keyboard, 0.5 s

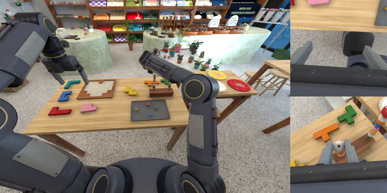R 74 396 645, 29 71 64, 91 0 -42, 24. L -345 293 377, 0 100 0, 100 0 1, 110. Camera 670, 0 73 69, 100 0 0

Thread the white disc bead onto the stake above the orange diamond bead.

R> f13 x8
